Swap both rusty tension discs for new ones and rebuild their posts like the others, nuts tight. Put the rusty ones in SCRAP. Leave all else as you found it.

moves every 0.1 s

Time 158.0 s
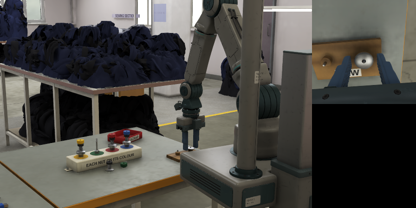C512 R536637667500600500579500561042e557497638

R500500500500500500460
R500500500500500500460
R500500500500500500469
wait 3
R500495500
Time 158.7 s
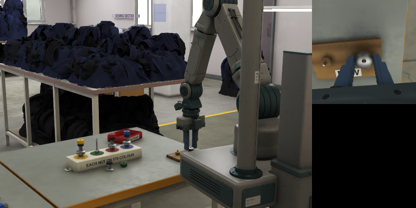C512 R536637667500600500579500561030e557497638

R500488500
R499472500
R496459499
R485454495
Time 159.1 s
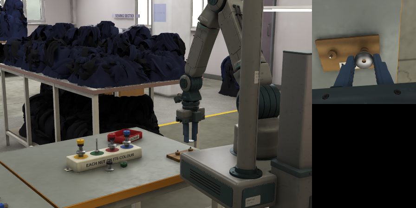C512 R535627667500600500579500561030e561492631

R471459491
R456474488
R448488486
R444497484
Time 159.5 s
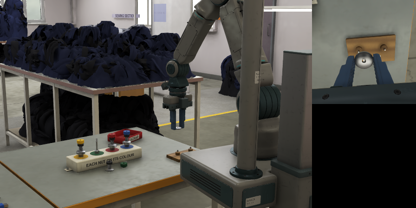C512 R520615662500600500579500561030e559488622

R443499483
R443500483
R444500484
R443500485
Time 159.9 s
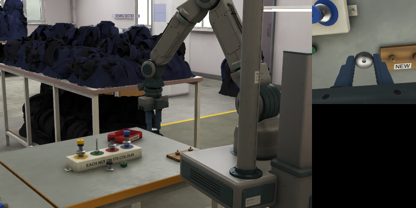C512 R500615655500600500579500561030e548492621

R443500484
R444500484
R444500484
R443500484
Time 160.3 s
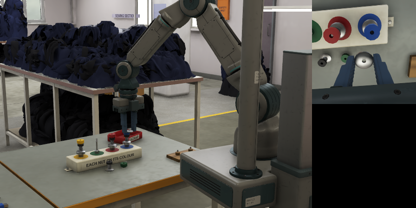C512 R474615648501600500579500561030e535498621

R443500484
R446500485
R452501486
R467504490
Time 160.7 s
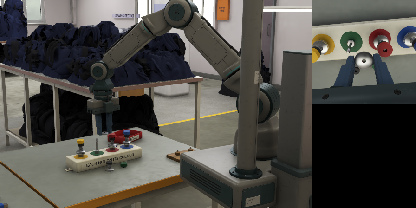C512 R454615641501600500579500561030e522507619

R482507495
R494506499
hold
hold
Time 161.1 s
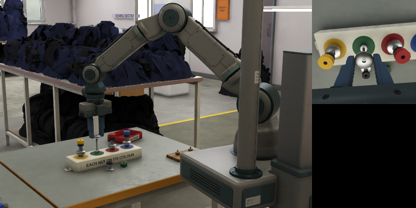C512 R447617639500600499579500561030e519511619

hold
R500501500
R499503500
R500504500
R500504500
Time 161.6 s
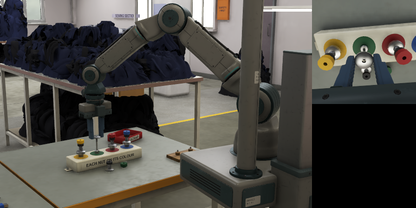C512 R447618639500600499579500561030e518511619

R500505500
R500505500
hold
hold
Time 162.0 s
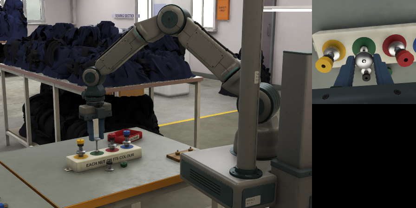C512 R447620639500600499579500561030e518512619

R500500500
hold
R500500500501500500500
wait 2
R500506500
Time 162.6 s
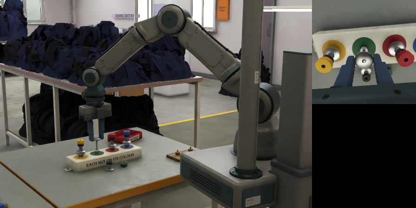C512 R447620639500600500579500561030e517512619

R500512500
R500520500
R500521500
R500518500
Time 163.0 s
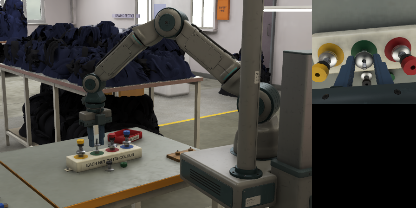C512 R447626639500600500579500561030e515515619

R500513500
R500506500
hold
hold
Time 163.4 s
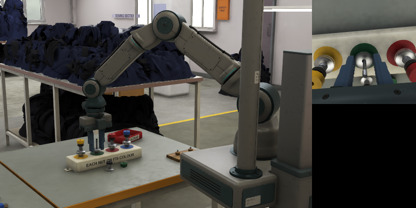C512 R447630639500600500579500561030e514516620

R500500500500500500512
hold
hold
hold
R502498499
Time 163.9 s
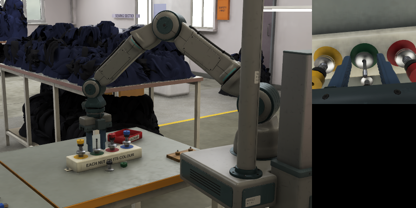C512 R447630639500600500579500561042e514516620

R504493496
R510491487
R519493475e513482491
R525498466e514480487
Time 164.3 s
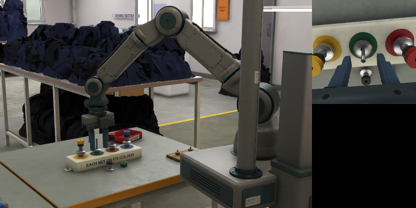C512 R450627636500600500579500561042e517512618

R527500464e512481484
R522504471
R514510482
R506512492
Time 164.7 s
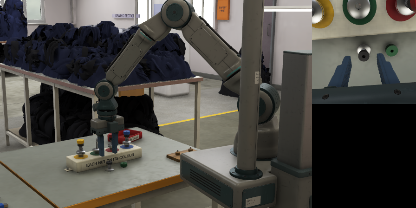C512 R460629622500600501579500561042e520506612

hold
hold
hold
hold
hold
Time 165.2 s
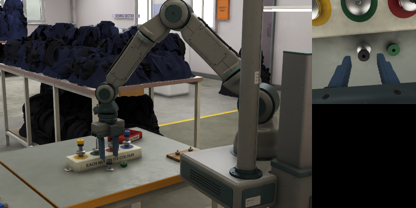C512 R460631622500600500579500561042e519507612

R501500500
R501503500
R500508500
R500516499
R500523499
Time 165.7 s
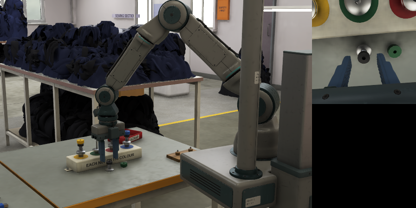C512 R461634622500600500579500561042e518509613

R500524500
R500519500
R500511500
R500505500
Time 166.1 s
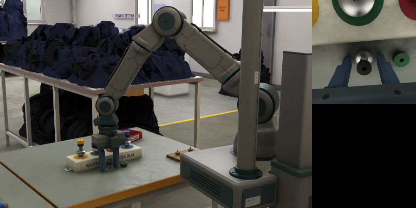C512 R461642622500600500579500561042e514513613

hold
hold
R500499500500500500497
hold
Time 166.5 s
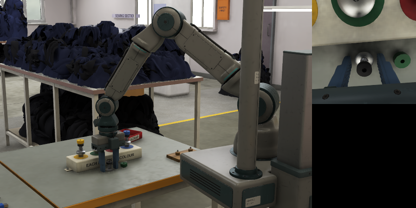C512 R460642622500600500579500561042e514514613

R500500500499500500497
hold
R501500500500500500497
hold
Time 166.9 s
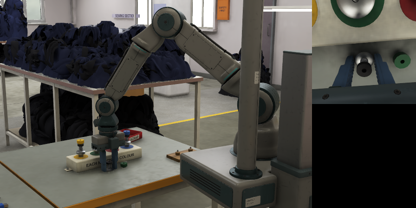C512 R461642622500600500579500561033e514514614

R500500500500500500497
R500500500
R500500500500500500497
hold
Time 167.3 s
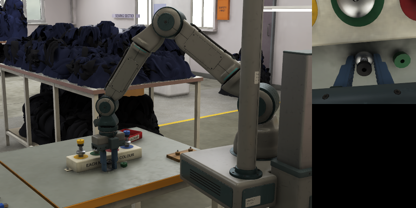C512 R461642622500600500579500561031e514514614

hold
hold
R500495500500500500490
R500489500500500500490
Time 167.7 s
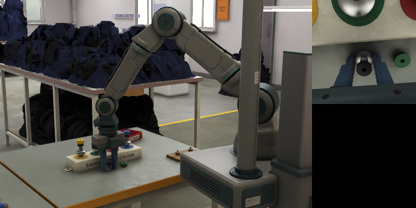C512 R460642622500600500579500561030e514513614

R500481500500500500490
R500476500
R500471500
R500468501
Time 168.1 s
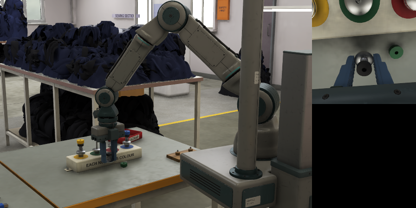C512 R460634622500600500579500561030e518508612

R499467503
R497468506
R493472511
R489476516
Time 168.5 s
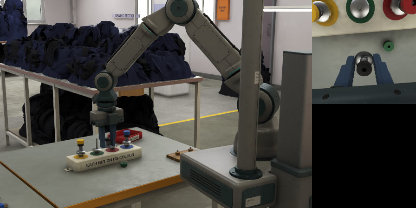C512 R459620624500600500579500561030e524503612

R485483521
R483488524
R482494524
R483498523
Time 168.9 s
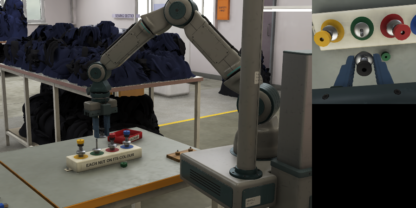C512 R452614633500600500579500561030e523505615

R486500519
R490501515
R494505508
R497507504
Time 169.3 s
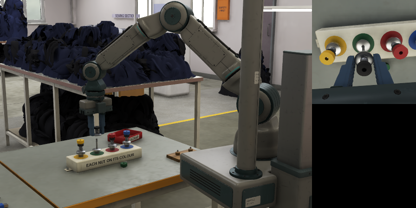C512 R448615639500600500579500561030e520510618

R499506501
hold
hold
R500501500
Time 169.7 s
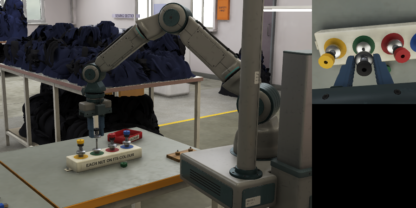C512 R447617639500600500579500561030e519511619

R500503500
R500504500
R501505500
R501505500
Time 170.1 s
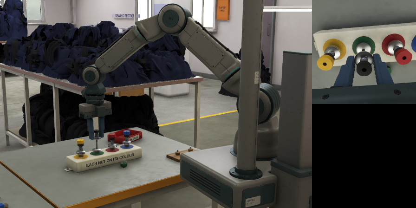C512 R447618639500600500579500561030e518511619

R500505500
hold
hold
hold
R501505500
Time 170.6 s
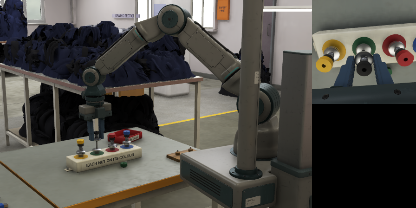C512 R447619639500600500579500561030e518512619

R500511500
R500516500
R500516500
R501515500
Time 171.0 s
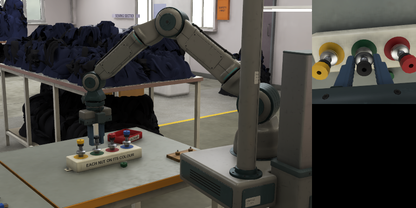C512 R447625639500600500579500561030e516514620

R501513500
R500507500
hold
hold
hold
